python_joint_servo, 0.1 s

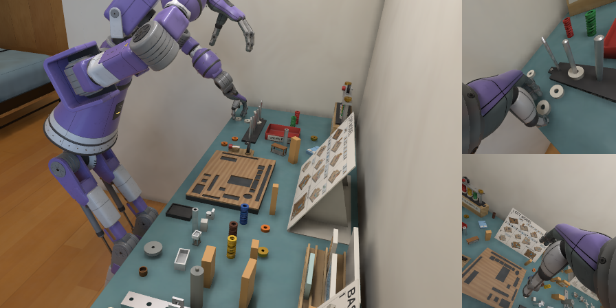R joints 140 20 -61 95 79 -115 69, 462 -26 1304, 0 0 -100, 100 0 0, 96, tips 15 -12 123, 21 106 124, 4 106 125, -13 107 122. L joints 79 95 -91 102 37 -49 100, 362 580 824, 0 -1 -100, -50 -86 0, 45, tips 15 -17 124, 23 -77 125, 6 -77 125, -10 -40 66. Torso joints 434. Base. Camera 759 -1151 1552, -21 86 -47, 96 27 6
right.servo_j([2.435, 0.355, -1.061, 1.665, 1.380, -2.009, 1.212])
right.gripper.move(0.096)
right.move_thumb(0.015, -0.012, 0.123)
right.move_index(0.021, 0.106, 0.124)
right.move_middle(0.004, 0.106, 0.125)
right.move_ring(-0.013, 0.107, 0.122)
left.servo_j([1.382, 1.652, -1.588, 1.779, 0.642, -0.855, 1.748])
left.gripper.move(0.045)
left.move_thumb(0.015, -0.017, 0.124)
left.move_index(0.023, -0.077, 0.125)
left.move_middle(0.006, -0.077, 0.125)
left.move_ring(-0.010, -0.040, 0.066)
torso.move(0.434)
base.move(0.000, 0.000, 0.000)

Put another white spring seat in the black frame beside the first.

left.servo_j([1.368, 1.634, -1.599, 1.762, 0.618, -0.842, 1.777])
